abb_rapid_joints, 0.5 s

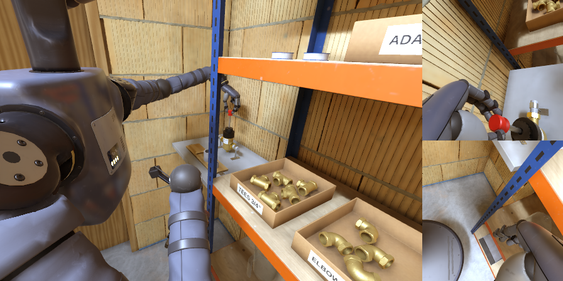R joints 37 23 -72 131 -137 97 -141, 259 1 902, -32 -21 -92, 55 75 -36, 96, tips 15 -12 123, 21 106 124, 4 106 125, -13 107 122, -28 104 102. L joints 69 73 -47 58 100 -82 -50, 530 592 1106, -1 2 -100, -84 54 2, 17, tips 15 -29 124, 24 -61 126, 6 -61 125, -10 -42 56, -22 -42 51. Torso joints 749. Base. Camera 271 -409 1374, 14 91 -40, 99 -14 3
T_ROB_R: MoveAbsJ [37.2,22.7,-71.7,131.1,-137.4,97.5,-140.9], vmax, fine, tool0;
T_ROB_R: g_MoveTo 96.0;
T_ROB_R: Set_thumb [15.0,-12.0,123.1];
T_ROB_R: Set_index [21.1,105.6,124.2];
T_ROB_R: Set_middle [4.0,106.3,125.3];
T_ROB_R: Set_ring [-12.5,106.7,121.6];
T_ROB_R: Set_little [-28.2,104.4,102.2];
T_ROB_L: MoveAbsJ [69.4,73.5,-47.5,58.2,100.3,-82.4,-50.5], vmax, fine, tool0;
T_ROB_L: g_MoveTo 17.3;
T_ROB_L: Set_thumb [15.2,-28.7,124.3];
T_ROB_L: Set_index [24.3,-61.3,125.7];
T_ROB_L: Set_middle [6.5,-60.7,125.5];
T_ROB_L: Set_ring [-10.3,-41.9,56.3];
T_ROB_L: Set_little [-21.8,-42.0,51.3];
Set_torso [748.9];
Set_base [0.0,0.0,0.0];

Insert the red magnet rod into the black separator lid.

T_ROB_L: MoveAbsJ [63.8,74.2,-47.4,59.0,103.0,-77.7,-52.2], vmax, fine, tool0;
T_ROB_L: g_MoveTo 2.2;
T_ROB_L: Set_thumb [17.2,-51.9,116.3];
T_ROB_L: Set_index [22.1,-48.4,121.7];
T_ROB_L: Set_middle [5.1,-49.4,120.5];
T_ROB_L: Set_ring [-10.5,-42.1,56.1];
T_ROB_L: Set_little [-21.4,-41.8,51.4];
Set_base [-0.1,0.0,0.0];
